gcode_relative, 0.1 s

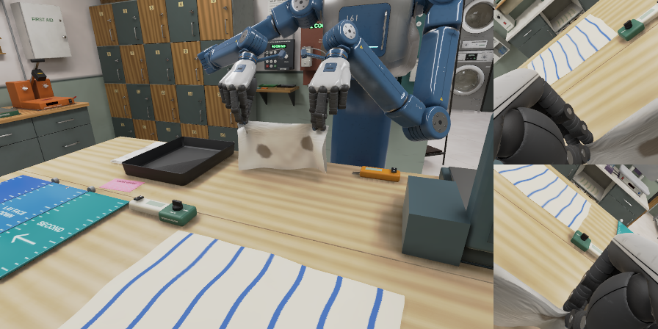R 575 -312 188, 1 0 -100, 100 0 1, 0, tips 15 53 176, 25 67 177, 11 72 178, -14 61 80, -31 59 72. L 573 -52 188, 0 1 -100, -100 0 0, 0, tips 21 -53 176, 35 -69 178, 11 -72 178, -15 -61 80, -31 -59 72. Camera 1476 151 417, -83 -42 -37, -44 90 -4

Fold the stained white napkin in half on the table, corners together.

T1 G91 G1 X17.9 Y0.7 Z-8.1
T2 G91 G1 X16.9 Y0.2 Z-8.1 A0.0 B0.0 C0.0 S0.4
